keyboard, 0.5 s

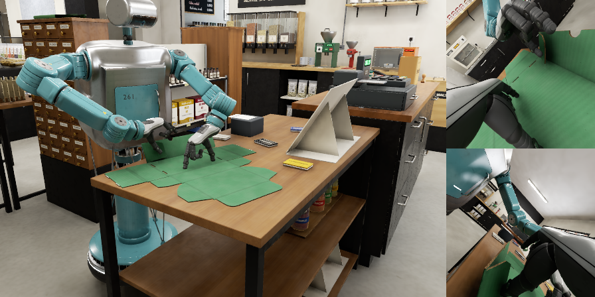R -202 351 1221, 44 77 46, 53 -64 55, 56, tips 14 -1 125, 15 96 125, 6 44 74. L -83 413 1156, 0 100 -2, 75 1 66, 75, tips 15 16 121, 15 -105 124, 6 -44 75. Base. Camera 425, 0 30 95, 100 0 0

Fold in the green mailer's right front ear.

R> a20 r36 s39 k8 e11 j9 x21 thumb 0 12 -13 index 1 -18 -18 L> x15
